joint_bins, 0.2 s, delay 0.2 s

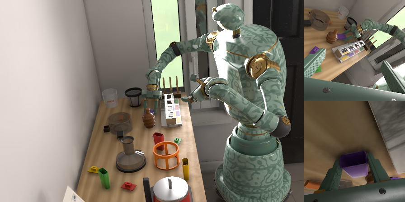R joints 74 59 -80 104 -117 55 155, 547 -221 19, 32 43 -84, -80 60 0, 49. L joints 44 60 -5 121 -84 84 -33, 446 201 311, 17 -91 -38, -86 -33 39, 110. Torso joints 228. Base. Camera 995 1580 1040, -22 -86 -46, -95 30 -10

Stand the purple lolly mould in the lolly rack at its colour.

137 133 131 137 127 137 119 106 128 128 128 128 128 128 128 255 128 128 128 128
